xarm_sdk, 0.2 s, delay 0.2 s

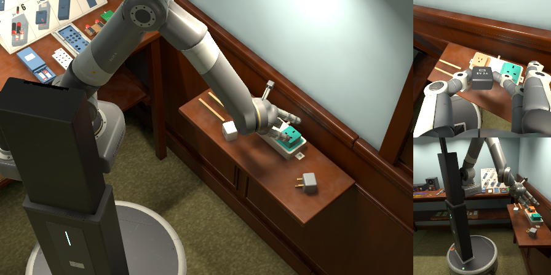R 273 -484 156, 67 -5 -74, -26 -95 -17, 38, tips 0 -32 175, 30 104 173, 0 30 178, -30 99 175. Base. Camera -958 -581 1652, 59 13 -80, 22 -98 1
arm.set_servo_cartesian([273.5, -484.1, 155.9, -167.3, -40.6, -23.7])
arm.set_gripper_position(213)
arm.move_thumb(0.0, -31.7, 175.3)
arm.move_index(30.3, 104.1, 172.8)
arm.move_middle(0.0, 29.9, 178.0)
arm.move_ring(-30.3, 99.2, 174.8)
base.move(0.0, 0.0, 0.0)

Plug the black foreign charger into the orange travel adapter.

arm.set_servo_cartesian([300.0, -481.7, 167.4, -156.9, -65.5, -43.1])
arm.set_gripper_position(130)
arm.move_thumb(0.0, 6.3, 158.3)
arm.move_index(30.3, 107.5, 170.5)
arm.move_middle(0.0, -27.4, 145.1)
arm.move_ring(-30.3, 98.8, 175.0)
